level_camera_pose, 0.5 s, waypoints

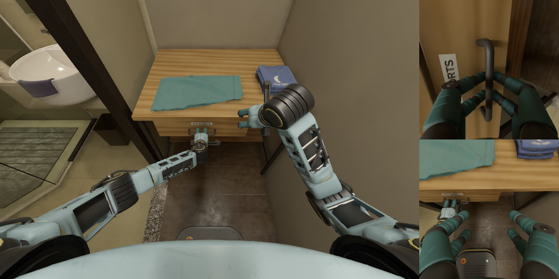R 150 383 345, 0 82 58, 100 0 0, 65, tips 19 -41 131, 19 41 131, -19 41 131, -19 -41 131. L -40 646 488, 0 50 87, 0 87 -50, 5, tips 19 11 129, 19 -10 128, -19 -10 128, -19 9 129. Base. Head 0 55. Camera 693, 0 82 57, 100 0 0
R538596336500582558600500500065t500500500i500500500m500500500r500500500 L490661372500550587500587450005t500500500i500500500m500500500r500500500 B500500500 E500500

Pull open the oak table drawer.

R538596336500582558600500500066i500501500 L490662373500550587500587450008t500495502i500493503m500492503r500507503
